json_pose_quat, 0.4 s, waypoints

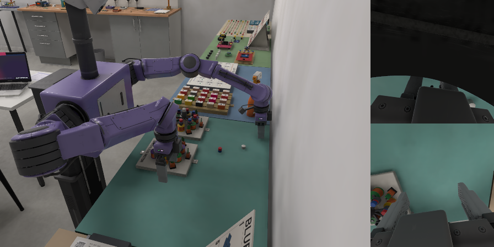R 401 -173 146, 1 0 -100, 0 -100 0, 94. L 701 302 24, 14 0 -99, 0 -100 0, 33. Base. Camera 638 -798 732, -23 82 -53, 96 27 -1
{"right": {"position": [0.401, -0.173, 0.146], "rotation": [0.001, 1.000, 0.001, 0.007], "gripper": 0.094}, "left": {"position": [0.701, 0.302, 0.024], "rotation": [0.000, -0.998, 0.002, -0.068], "gripper": 0.033}, "base": [0.000, 0.000, 0.000]}

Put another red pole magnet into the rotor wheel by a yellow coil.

{"right": {"position": [0.401, -0.172, 0.146]}, "left": {"position": [0.701, 0.301, 0.024], "rotation": [0.002, -0.998, 0.002, -0.066], "gripper": 0.000}}
